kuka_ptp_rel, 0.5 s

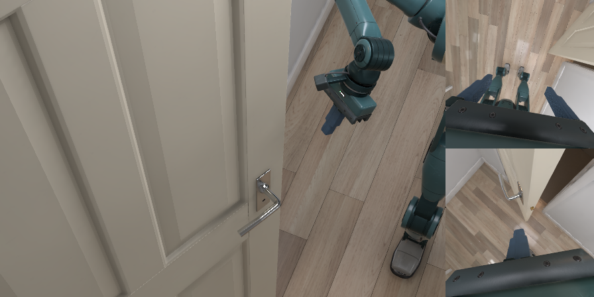R joints 0 115 17 124 -84 83 -106, 384 -391 1177, 32 -25 -91, -58 -82 2, 0. L joints 108 12 -84 103 -71 95 -88, 351 -23 1147, 0 0 -100, 0 -100 0, 110. Torso joints 452. Camera 1253 -184 2480, -48 -25 -84, -41 91 -4

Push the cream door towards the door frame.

R: PTP_REL {A1 -7.93, A2 6.50, A3 0.27, A4 -0.28, A5 -14.11, A6 -6.53, A7 23.22}
